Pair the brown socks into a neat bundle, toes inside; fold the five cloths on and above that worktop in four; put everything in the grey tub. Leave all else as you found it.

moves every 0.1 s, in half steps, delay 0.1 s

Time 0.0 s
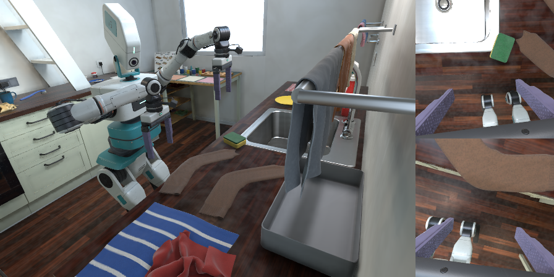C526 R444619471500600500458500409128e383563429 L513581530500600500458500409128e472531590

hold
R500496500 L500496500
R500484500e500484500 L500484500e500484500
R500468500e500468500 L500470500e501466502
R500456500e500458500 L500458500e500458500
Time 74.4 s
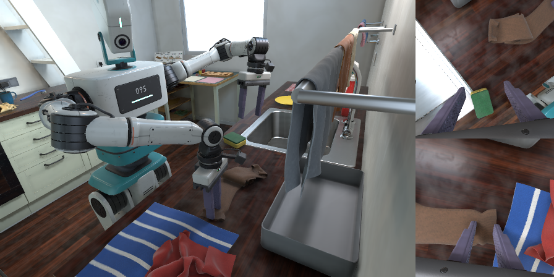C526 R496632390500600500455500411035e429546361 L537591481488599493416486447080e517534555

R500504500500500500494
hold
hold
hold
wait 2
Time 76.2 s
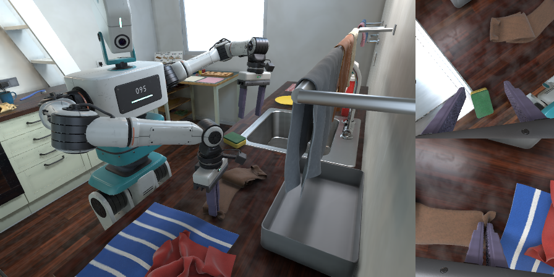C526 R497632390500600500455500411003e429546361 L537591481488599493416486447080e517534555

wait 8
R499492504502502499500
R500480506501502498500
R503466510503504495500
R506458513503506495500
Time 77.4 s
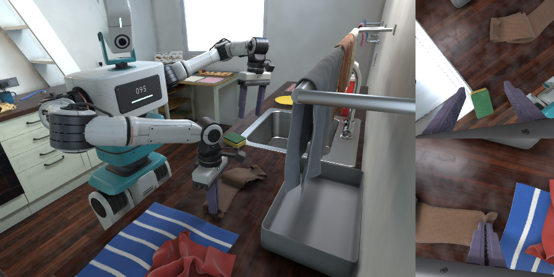C526 R497630390501600500454501411003e429545361 L537591481488599493416486447080e517534555

R509454518503506495500
R511452524505506495500
R516452527506508492500
R521452530506510492500
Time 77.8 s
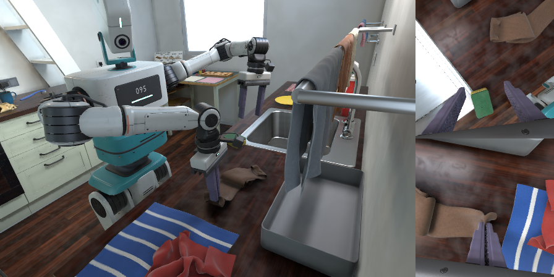C526 R498621395506600503451505413003e427541361 L537591481488599493416486447080e517534555

R522456535506510492500e508474512
R526462541504510493500
R526470543504510493500
R528476542506510492500
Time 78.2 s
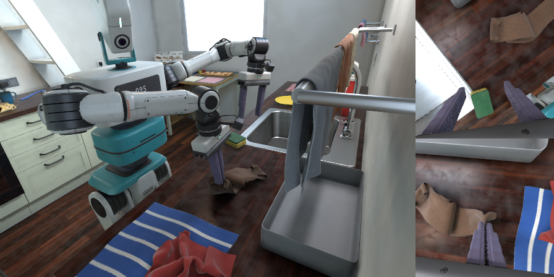C526 R503611402512599506445512417003e429536363 L537591481488599493416486447080e517534555

R531480543504512493500
R534482547504512493500
R534484549504510493500
R534488549504510493500
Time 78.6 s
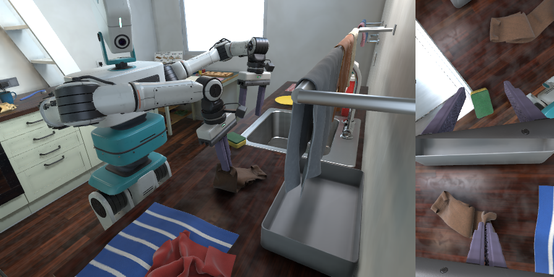C526 R510606412518598508439517423003e434534368 L537591481488599493416486447080e517534555

R534492547502512493500
R535496544502512493500
R536504542504510493500
R536514540504508493500
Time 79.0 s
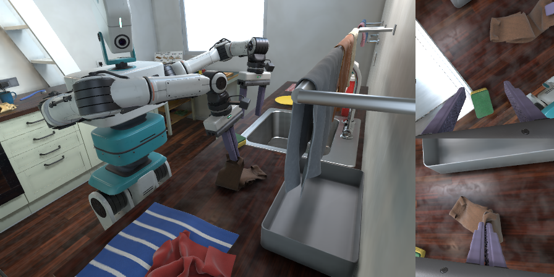C526 R517604423523597508433522429003e440533375 L537591481488599493416486447080e517534555

R537524536504508493500
R536534534502508493500
R536538532502508491500e524514529
R535540530504506491500e521516525
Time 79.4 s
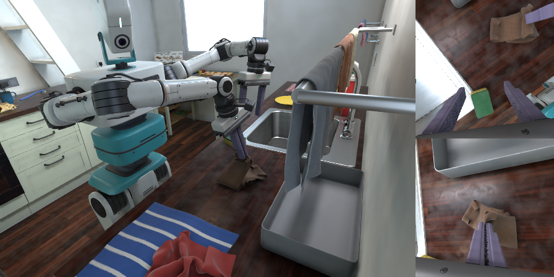C526 R525609431528596509430527433003e446537381 L537591481488599493416486447080e517534555

R532540526504504493500
R529542523503504495500
R526540520
R523536516501502496500
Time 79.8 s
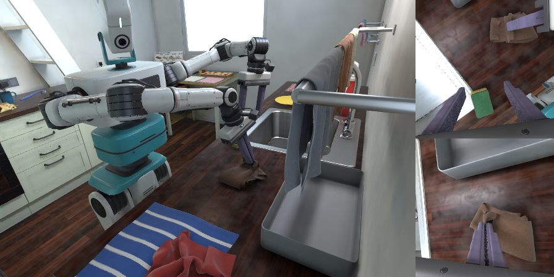C526 R532618437533594510429532437003e451541387 L537591481488599493416486447080e517534555

R516530512
R511524509503500497513
R510514506
R505506503500500500523
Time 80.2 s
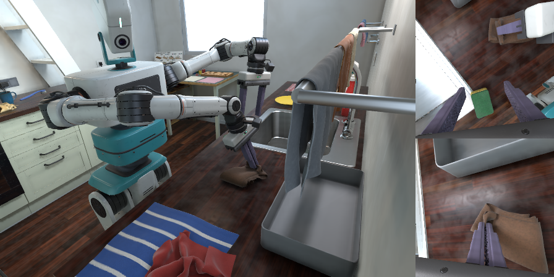C526 R536625440535593511429534438003e453546390 L537591481488599493416486447080e517534555

R505502503
R505500505500500500511
R508498506
R508498506
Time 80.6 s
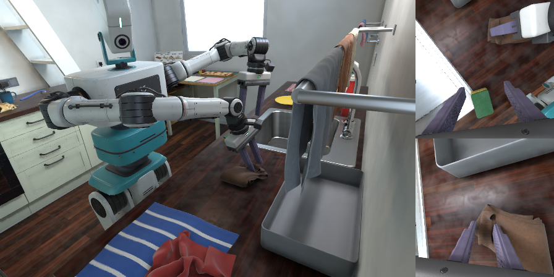C526 R538626441535593511429534438035e454547392 L537591481488599493416486447080e517534555

R510500508
R512500507
R513498509
R513496511
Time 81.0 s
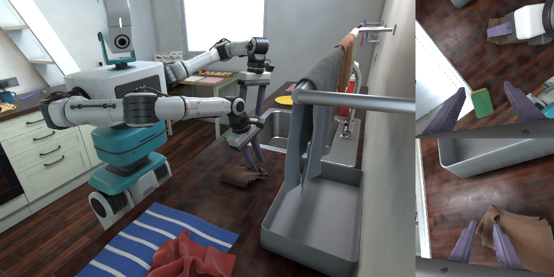C526 R540626443535593511429534438035e455548394 L537591481488599493416486447080e517534555

R508496508
R503498503
hold
hold
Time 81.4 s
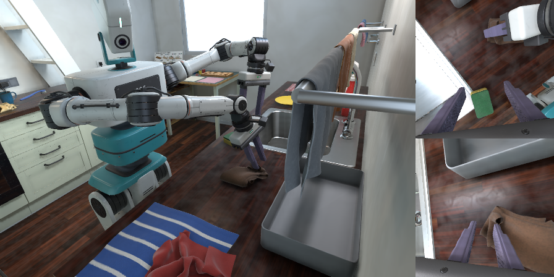C526 R542625444535593511430534438035e456548397 L537591481488599493416486447080e517534555

hold
hold
R501500498
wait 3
R500484500
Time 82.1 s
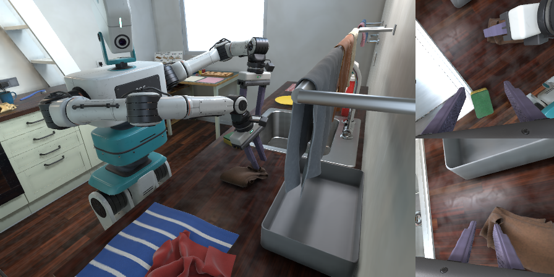C526 R542625444535593511430534438035e456549397 L537591481488599493416486447080e517534555

R498466499
R495452497
R492448494
R490452492499498502500
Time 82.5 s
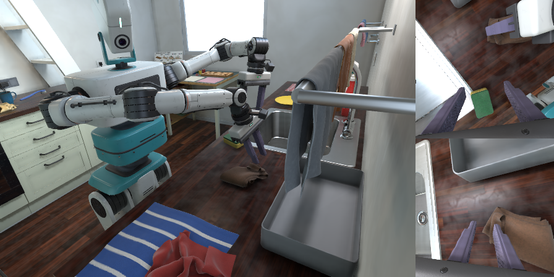C526 R541617443535593511430534438035e455545396 L537591481488599493416486447080e517534555

R485460490498494507503
R481464484498492507500
R476466480498492507504
R473468476498492507500
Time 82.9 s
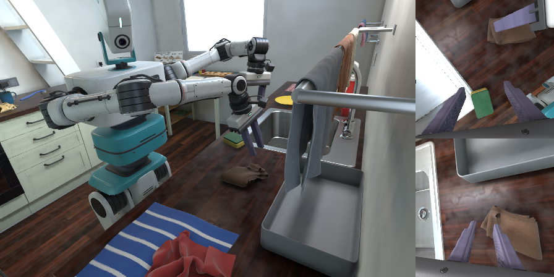C526 R538608440531594511431530434035e453540394 L537591481488599493416486447080e517534555

R468470474498492509505
R464470468498492509500
R461472463498492507500
R457476458496492507500
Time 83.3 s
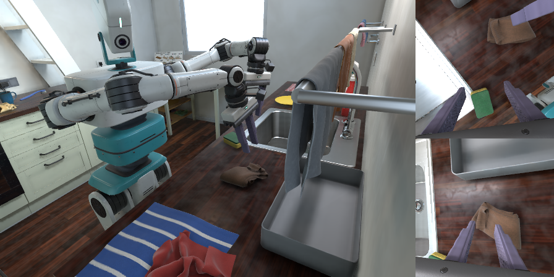C526 R530601434525596511434525430040e450536388 L537591481488599493416486447080e517534555

R454476455496492509503
R451478451498494509500
R446480448498494507500
R441480444498492507500e457482456
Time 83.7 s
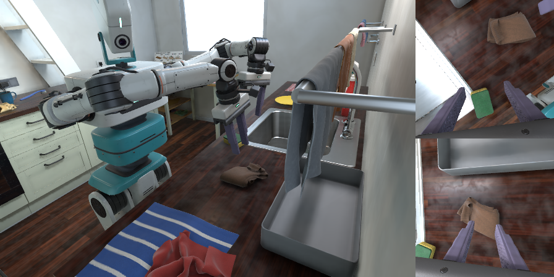C526 R520596423519598510436520425043e443533379 L537591481488599492416486447080e517534555

R440482440498492509503
R436486435496492509500
R431488432496492509500
R428490427498492509500
